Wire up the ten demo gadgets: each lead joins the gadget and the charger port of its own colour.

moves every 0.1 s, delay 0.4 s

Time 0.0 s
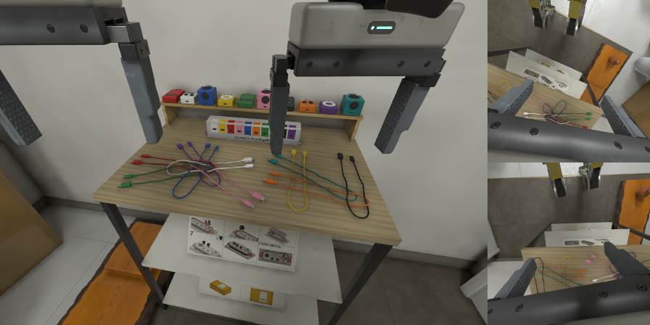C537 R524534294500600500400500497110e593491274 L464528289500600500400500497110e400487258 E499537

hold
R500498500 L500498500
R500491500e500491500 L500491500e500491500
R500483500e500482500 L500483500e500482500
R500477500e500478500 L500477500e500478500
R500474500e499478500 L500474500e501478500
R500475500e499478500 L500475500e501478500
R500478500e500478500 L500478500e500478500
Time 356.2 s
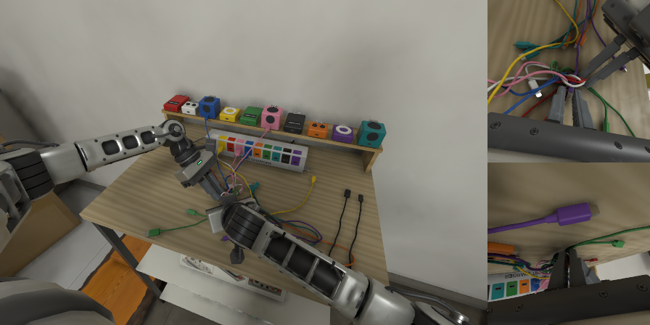C542 R486623334472567569407500463005e560586253 L483621342554579471453500412013e409562302 E525542

hold
hold
hold
hold
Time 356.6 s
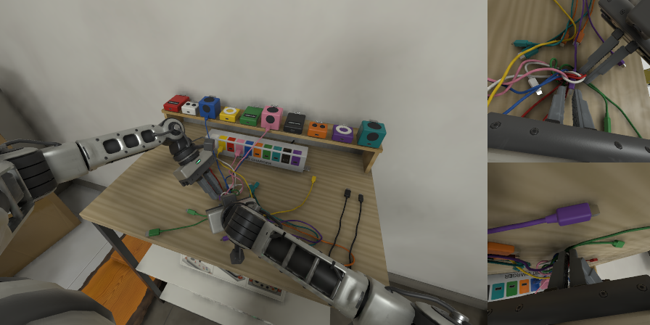C542 R486623334472567569407500463005e560586253 L482621342553579470451500413013e410562303 E525542

L499500501500500500487
hold
L499500500
hold
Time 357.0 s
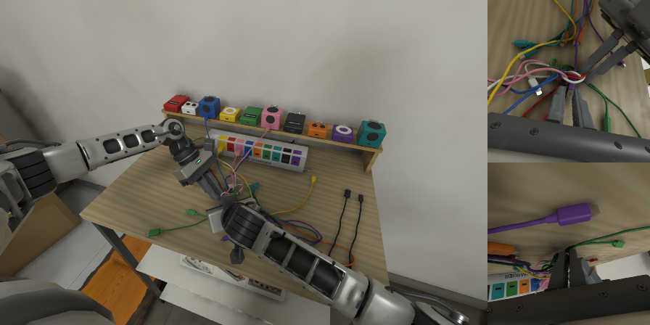C542 R486623334472567569407500463005e560586253 L482621342553579470451500413013e410562303 E525542

hold
hold
hold
hold
L502501499501499501500
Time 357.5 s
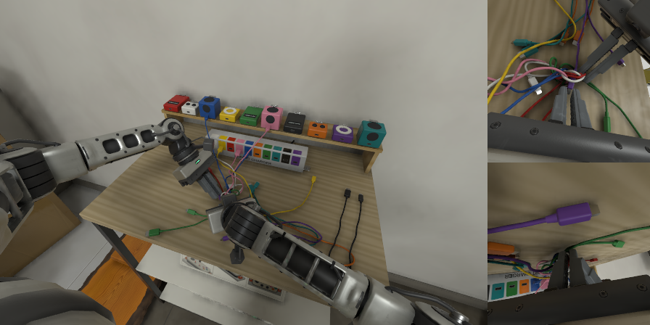C542 R486623334472567569407500463005e560586253 L481621342553579470451500413008e409562303 E525542

L503501499501498502500
L504501498500498501500
L505500498500498500500
L505500498500497499500
L506499497
L507499497499499498500
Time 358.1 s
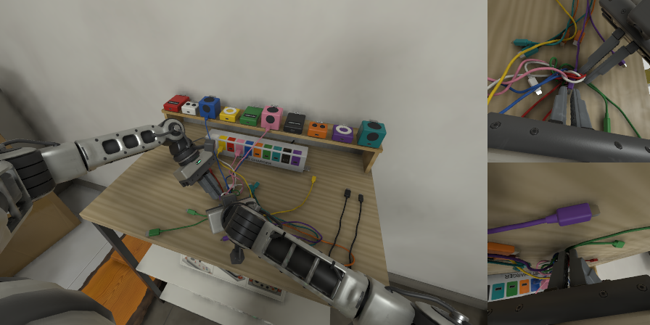C542 R486623334472567569407500463005e560586253 L482621342552580472452500412008e409561302 E525542

L508500497
hold
R495498501500499501500
R495498501
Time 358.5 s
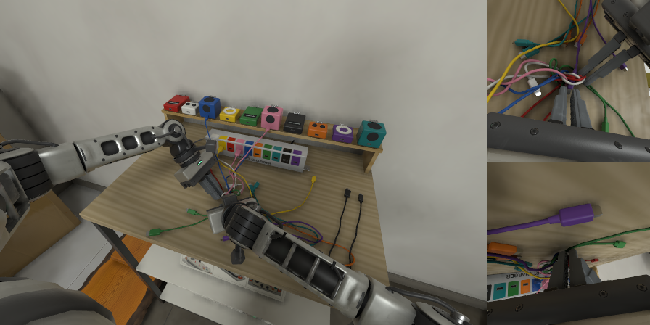C542 R487623334473567569407500464005e560586253 L483621341553580473455500411008e408561302 E525542

hold
L505500498500499499500
L504500499500496499500
L502500499499493499500
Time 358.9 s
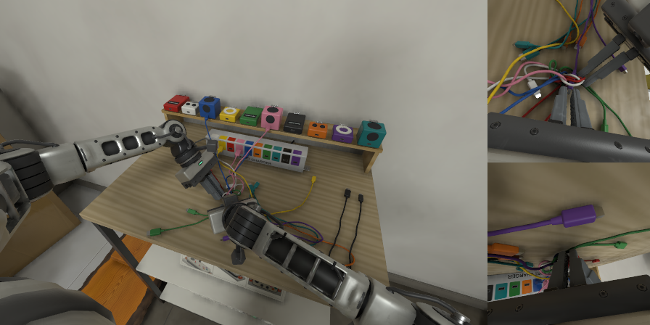C542 R487623334474568569407500464005e560586253 L483621341553580473455500410008e409561302 E525542

L500500500500490499500
L501500500500489500500
L502500499500490500500
L503500498500492500500
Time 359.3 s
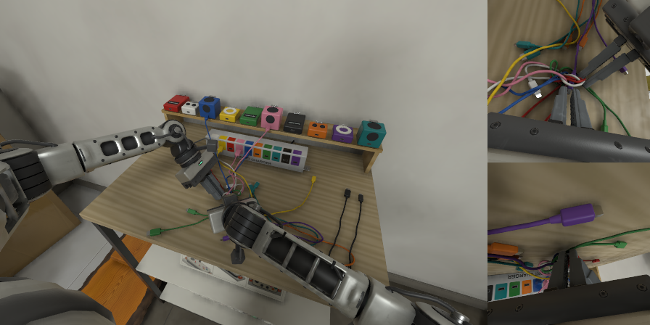C542 R487623334473567569407500464005e559586253 L484621341555580475459500409008e407561301 E525542

L504500498500494500500
L504500498500495500500
hold
L502500499500499499500
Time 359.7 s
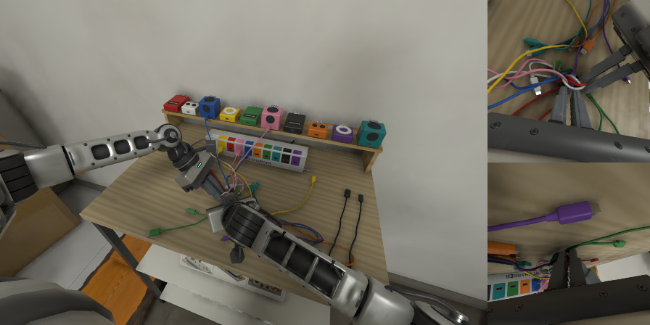C542 R486623334473567569407500464005e559585253 L484621340558580483473500404008e404560299 E525542

hold
hold
R500500500500500500500
hold
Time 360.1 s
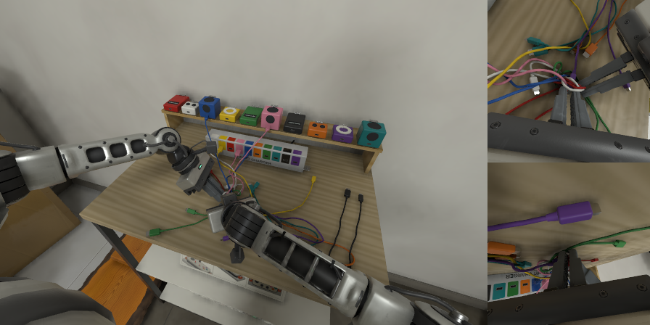C542 R486623334473567569407500464005e559586253 L485621340559580487478500402008e403559298 E525542

hold
hold
R500500500
hold
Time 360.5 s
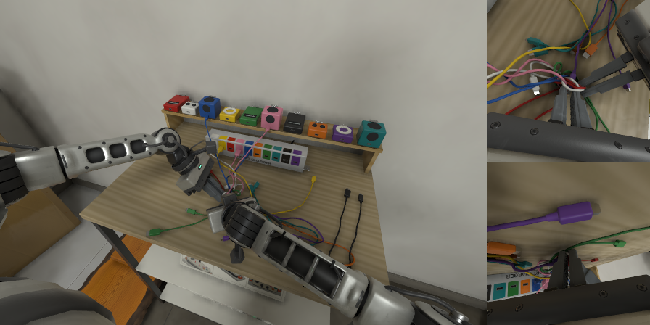C542 R487623334473567569407500464005e560586253 L485621340559580487478500402008e403559298 E525542

hold
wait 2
R500500500500500500514
hold
L500501500
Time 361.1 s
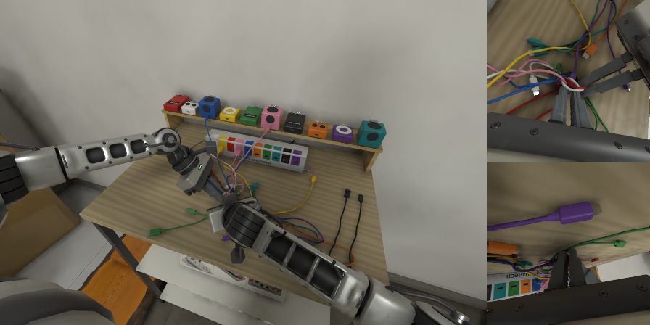C542 R487623334473567569407500464005e560586253 L485621340559579487478500402008e403559298 E525542

hold
hold
hold
R500499499500498500500
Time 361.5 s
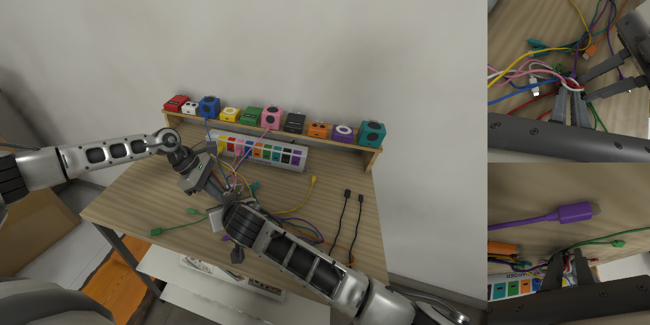C542 R487623334473567569407500464019e560586253 L485621340559579487478500402008e403559298 E525542

R501497496500495500500
R502496494500493500500 L500500500
R503496493500493500500
R504495495500491500500 L500499500
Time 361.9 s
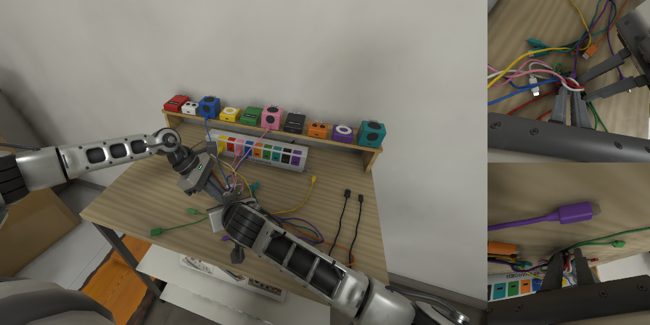C542 R487622334472567569407500463019e560585253 L485621340559579487478500402008e403559298 E525542

R506494498500487500500
R507493500499484500500
R508494501499483500500 L500499501
R508493501499482500500
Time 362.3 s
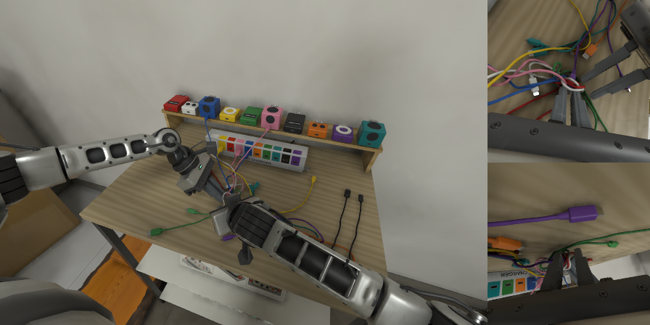C542 R488621331465567565412500452019e566584253 L485621340559579487478500402008e403559298 E525542

R508493501499483499500 L500499500
R507495502499483499500 L501499500
R507500504499483499500 L500499500
R508501507499483499500 L500499500
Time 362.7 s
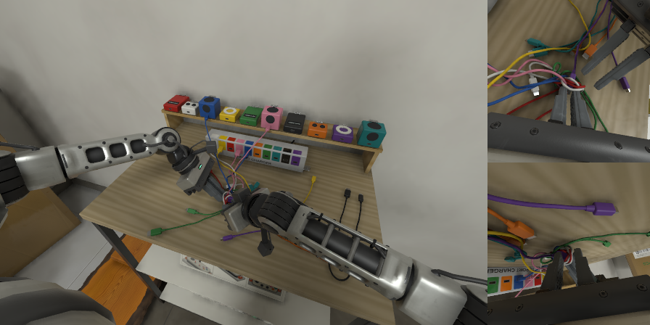C542 R491618331450568554427500432019e575576257 L485620340559579487478500402008e403559298 E525542

R507502507499483499500 L500498500
R506501507500482499500
R506502506500482499500 L500499500
R505501505499486499500
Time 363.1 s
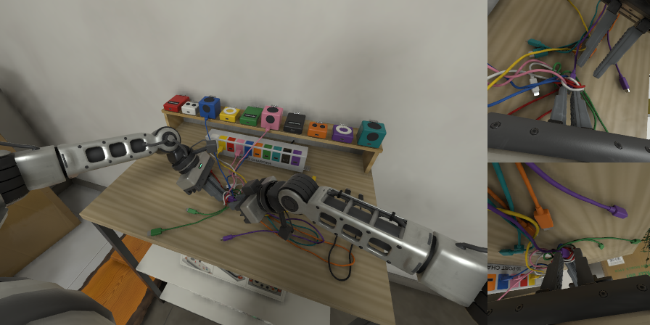C542 R495617333439569539446500416019e578568261 L485620340559579487478500402008e403559298 E525542

hold
R500500500
R500500499501500500500
R500501500
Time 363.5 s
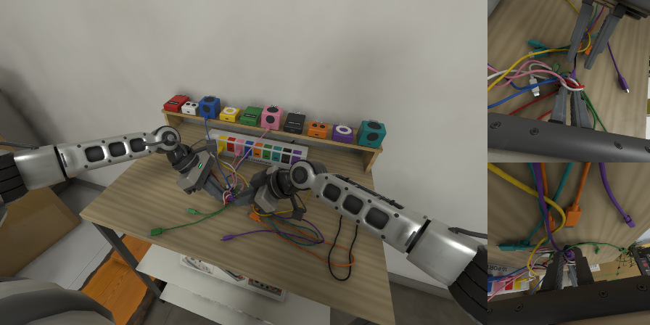C542 R497617336433570523467499405019e573567264 L485620340559579487478500402008e403559298 E525542

Re501497501
hold
hold
hold
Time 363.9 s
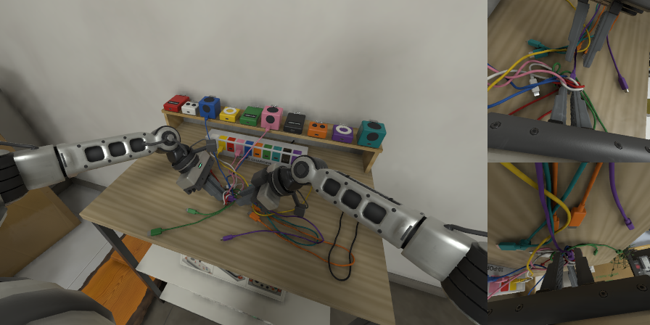C542 R497618336433570522469500405019e573567264 L485620340559579487478500402008e403559298 E525542

R498501501500499500500
R496503502500498500500
R494504502500498500500
R495504502500498500500
R494505502
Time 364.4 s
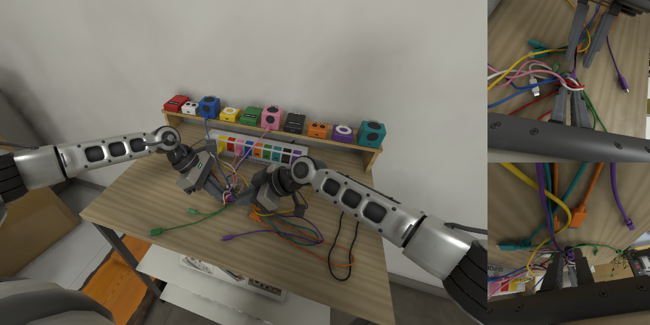C542 R497618336433570522469500405019e573566265 L485620340559579487478500402008e403559298 E525542

R494506502
R496504501
R498501501500500500500
hold
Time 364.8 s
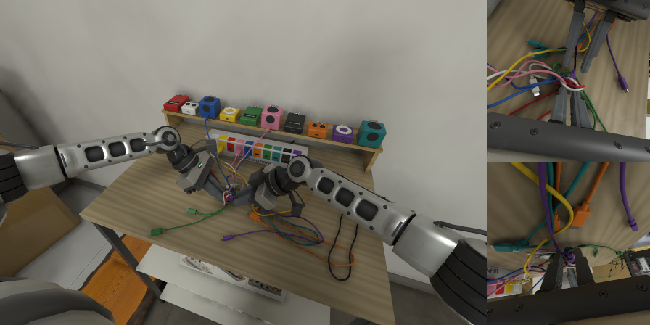C542 R495619337432570520472500404019e568567265 L485620340559579487478500402008e403559298 E525542

hold
hold
R501500500500500500481
hold
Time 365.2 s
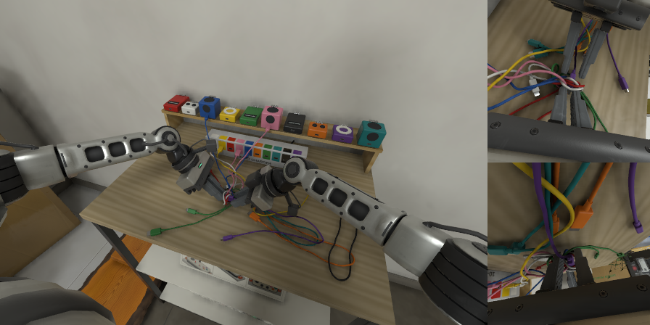C542 R493621338432570520472500404019e567567266 L485620340559579487478500402008e403559298 E525542

hold
R500500500
hold
hold
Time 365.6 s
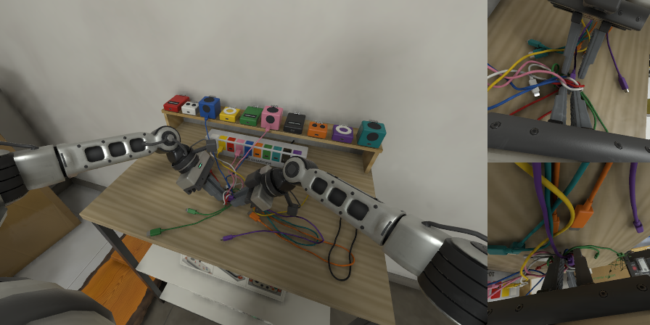C542 R493621338432570520472500404008e567567266 L485620340559579487478500402008e403559298 E525542

L500500500500500500510
L500500500500500500507
hold
hold
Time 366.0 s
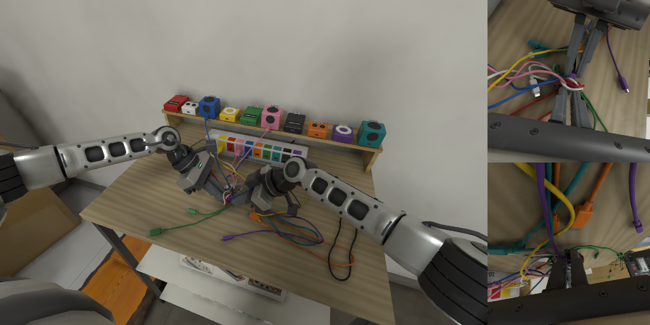C542 R494621338432570520472500404008e567567266 L485620340559579487478500402008e403559298 E525542

hold
hold
R501500500500500499500
R504499499499500498500 L500500500
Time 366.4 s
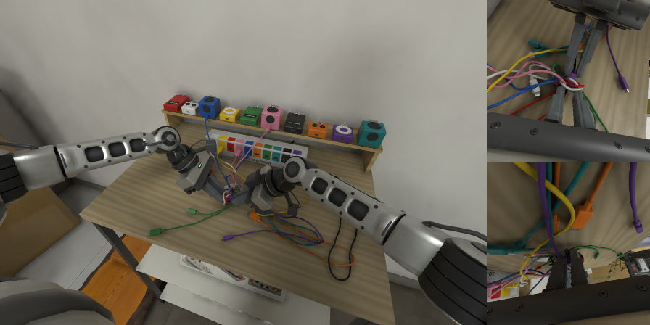C542 R494621338432570520472500404008e567567266 L485620340559579487478500402015e402559298 E525542

R506499499499500497500 L499500500
R506500499499500497500
R506499498499501496500 L498500501
R507497497498504494500
R507495497497507492500
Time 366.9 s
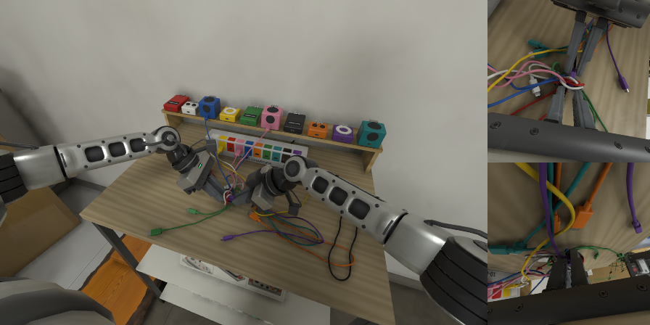C542 R495620337434572519472500404008e568566266 L485620340559579487478500402015e402559298 E525542

R507495496497507492500 L499501500
R506495496497507492500 L498501500
R506494495496508493500
R506493495496509493500 L499500501
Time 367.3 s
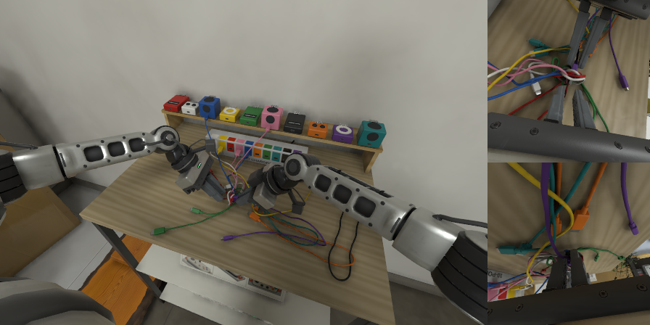C542 R498619336441578521466500406008e571563267 L485620340559579487478500402015e402559298 E525542

R507493495496509493500
R506493494496509493500e502482506 L499500500
R505492493496509493500e502485504 L499500500
R504491493496509494500e500487504
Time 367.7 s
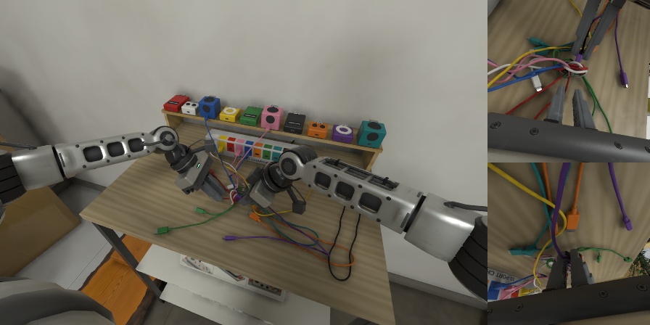C542 R500617335453585523455500411008e573558268 L484620340559579487478500402015e402559298 E525542

R504492493496509495500 L499500501
R504494494497507496500
R502498497498504498500
hold
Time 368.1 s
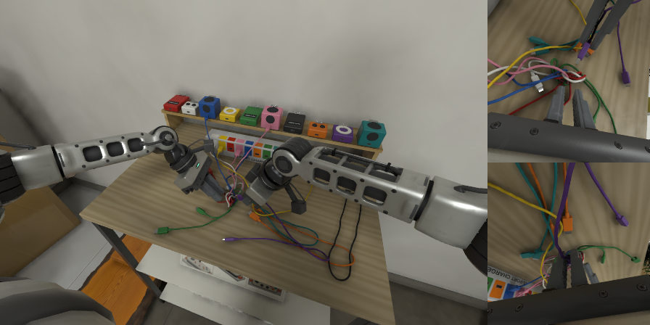C542 R503613332465591524443500418008e574551270 L484620340559579487478500402015e402559298 E525542

R500500500
hold
hold
hold
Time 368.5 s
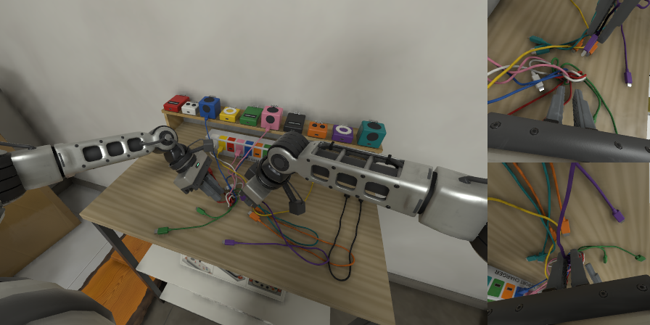C542 R504612330470593523438500422008e574549271 L483620341559579487478500402015e402559298 E525542

R500499492506498498500 L498498500500501502500
R499499483513496495500 L497496501501502504500
R498499476520494493500 L496493501503503506500
R497500473525492491500 L495492501503504508500
R496501474527491491500 L495492502503504509500
